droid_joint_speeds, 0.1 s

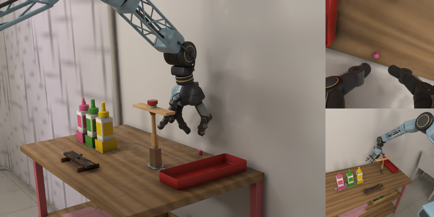R joints 1 62 20 69 -21 39 -95, 942 171 101, 20 10 -97, -45 90 0, 33, tips 0 -30 176, 30 122 160, 0 27 178, -30 118 163. Torso joints 583. Camera 165 -1229 516, 42 88 -21, 90 -44 -5

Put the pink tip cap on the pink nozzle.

[-0.04, 0.12, -0.08, -0.09, -0.01, -0.08, 0.12, 0.78, 0.000, 0.000, 0.000, 0.000, 0.000, 0.000, 0.000, 0.000, 0.000, 0.000, 0.015, -0.010, 0.000]
